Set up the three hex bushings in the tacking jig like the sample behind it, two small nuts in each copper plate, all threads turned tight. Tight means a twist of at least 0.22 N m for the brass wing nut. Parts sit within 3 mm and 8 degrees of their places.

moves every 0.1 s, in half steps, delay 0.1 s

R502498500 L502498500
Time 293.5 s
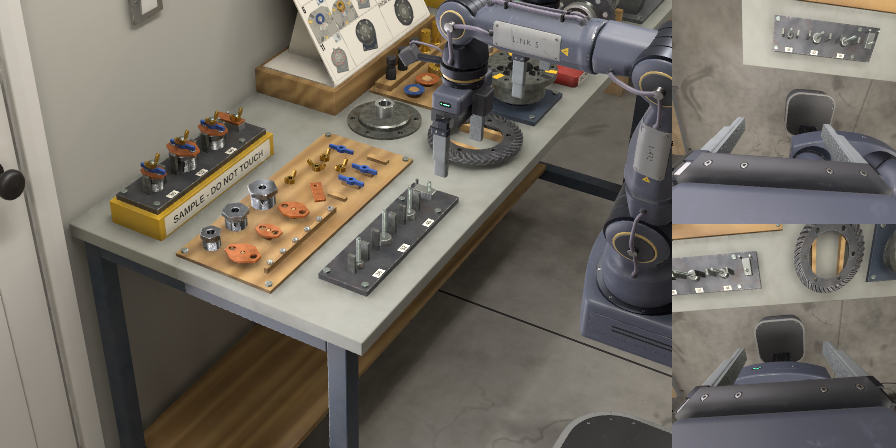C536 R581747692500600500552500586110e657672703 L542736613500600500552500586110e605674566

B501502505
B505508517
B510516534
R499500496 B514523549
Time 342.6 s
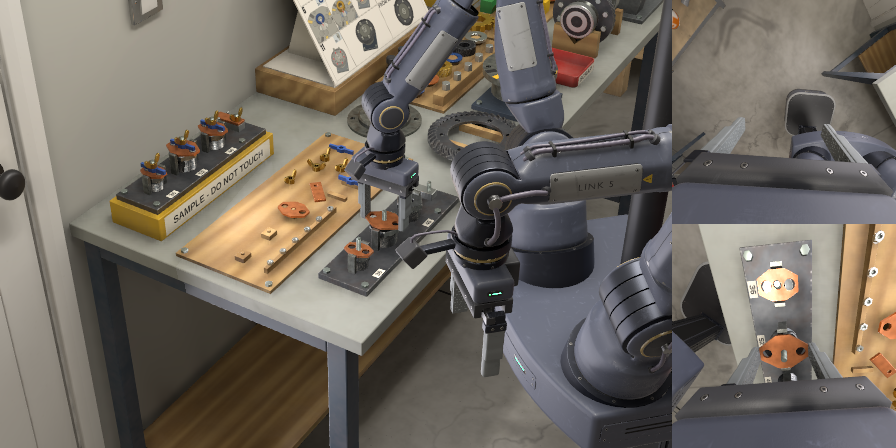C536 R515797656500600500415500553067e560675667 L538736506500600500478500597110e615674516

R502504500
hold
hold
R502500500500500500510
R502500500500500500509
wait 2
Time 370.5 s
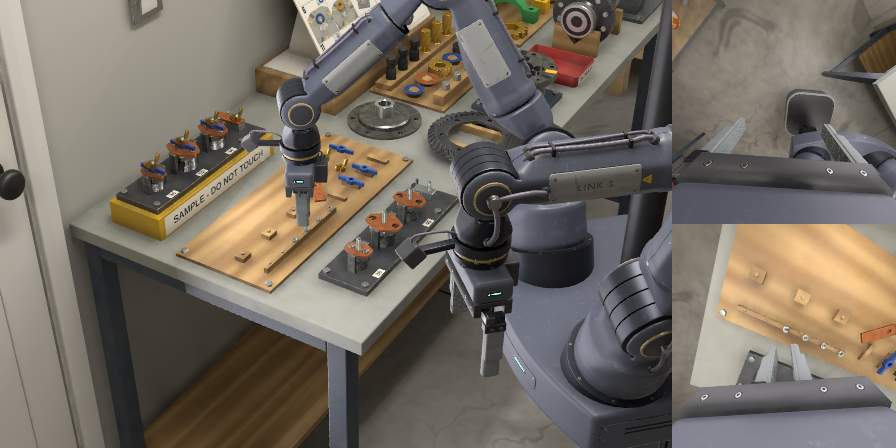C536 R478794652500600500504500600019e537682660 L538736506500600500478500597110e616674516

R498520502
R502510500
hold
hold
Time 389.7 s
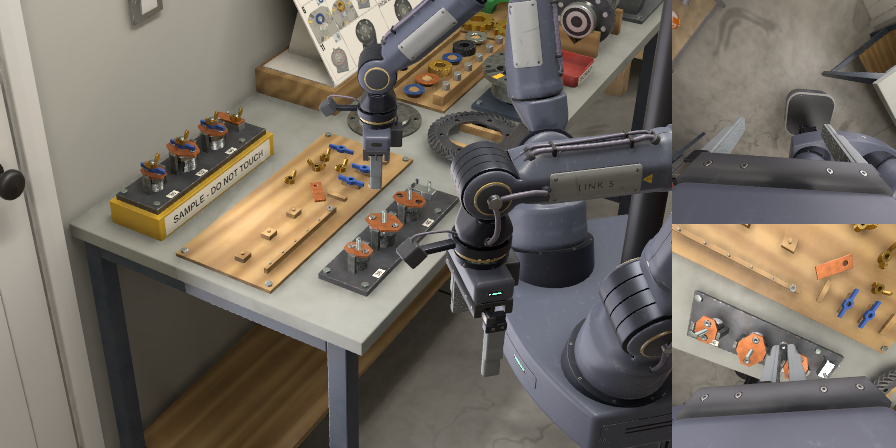C536 R514787672499600500503500600010e571674668 L538736506500600500478500597110e615674516

R572504504
R544504502
R522504501
R510504501
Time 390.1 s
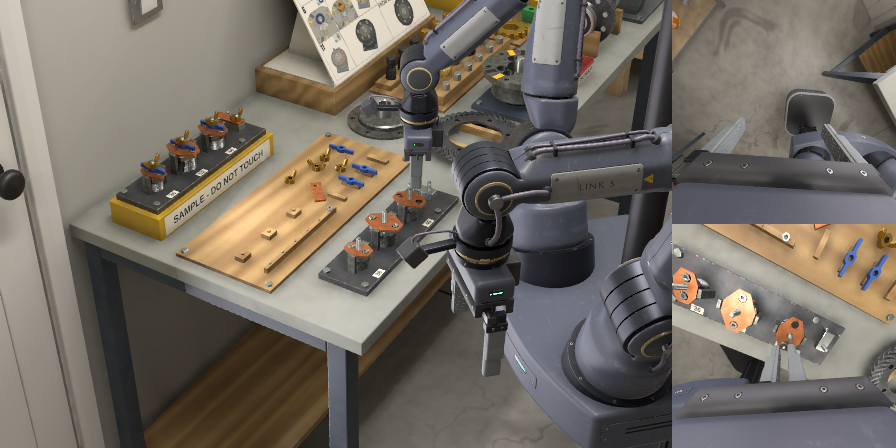C536 R530788672500600500503500600010e585673668 L538736506500600500478500597110e615674516

hold
hold
R500498500500502500500
hold
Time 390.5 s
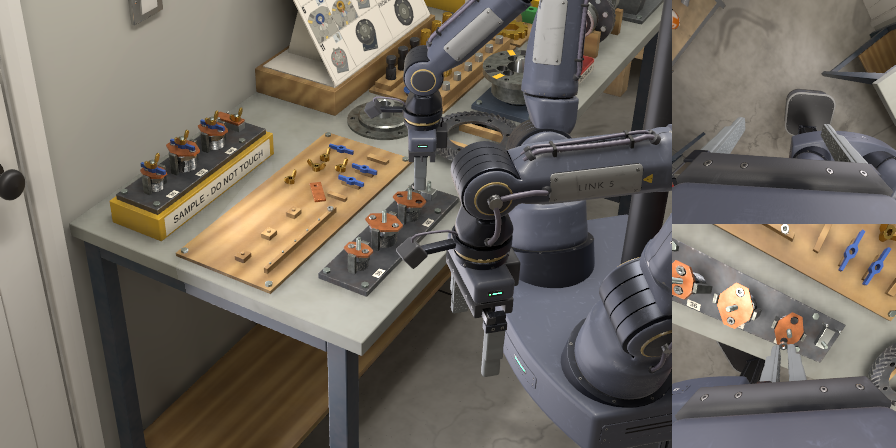C536 R531789673500600500503500600010e585673668 L538736506500600500478500597110e615674516

R502500500
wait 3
R508502499501500496500
R516508500499500492500
R514516500498500484500
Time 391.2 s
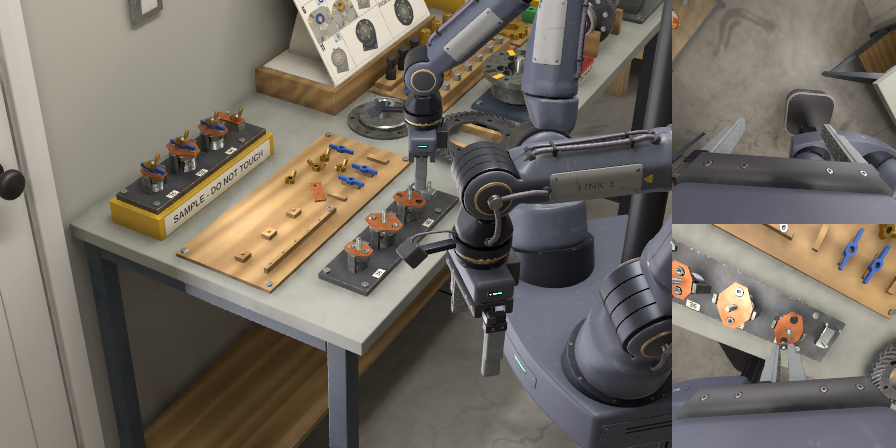C536 R532789673501600500504500600010e585673668 L538736506500600500478500597110e615674516

R508524499500500476500
R502526500500500472500
R498522500500500474500
R500516500498500486500
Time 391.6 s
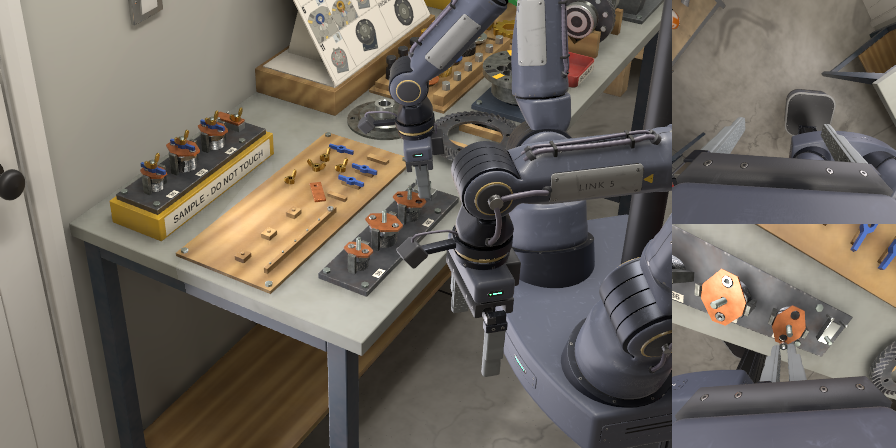C536 R534794673517598499504500600010e571674669 L538736506500600500478500597110e616674516

R500508500
R500502500500500502500
R498500500501500506500
R498500500500500512500
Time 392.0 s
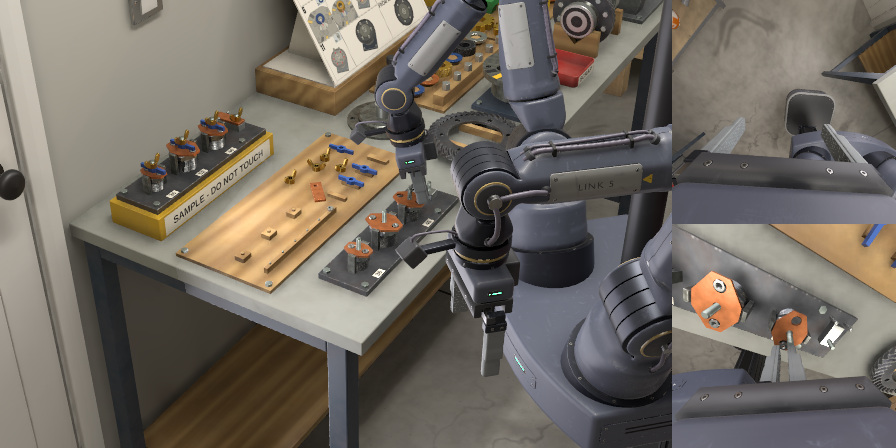C536 R533796673523597499504500600010e564675668 L538736506500600500478500597110e616674516

R498502500502500516500
R500502500501500520500
R502502500501500522500
R504502501501500520500
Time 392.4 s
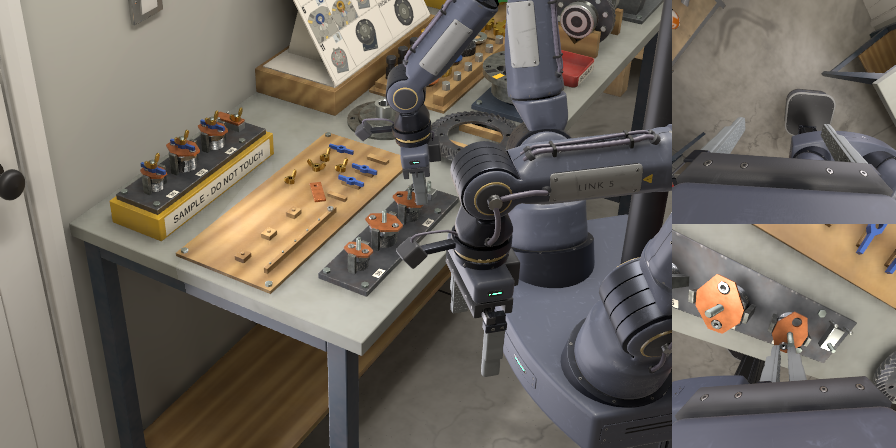C536 R533797673512599499504500600010e569674669 L538736506500600500478500597110e615674516

R504502501502500516500
R502502500501500510500
hold
hold
